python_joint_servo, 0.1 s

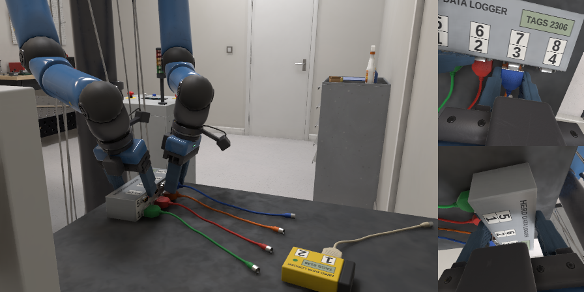R joints -15 23 61 22 -97 59, 479 -24 52, -31 30 -90, -69 -72 0, 70. L joints -14 15 73 13 -95 -120, 474 70 41, -17 -18 -97, -72 69 0, 30. Torso joints 830. Base. Camera 1221 -190 346, -86 43 -26, 45 89 1
right.servo_j([-0.260, 0.399, 1.062, 0.381, -1.694, 1.028])
right.gripper.move(0.070)
left.servo_j([-0.239, 0.266, 1.271, 0.220, -1.667, -2.093])
left.gripper.move(0.030)
torso.move(0.830)
base.move(0.000, 0.000, 0.000)

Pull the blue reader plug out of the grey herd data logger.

right.servo_j([-0.266, 0.400, 1.037, 0.376, -1.658, 1.048])
right.gripper.move(0.060)
left.servo_j([-0.242, 0.270, 1.262, 0.229, -1.668, -2.091])
left.gripper.move(0.000)
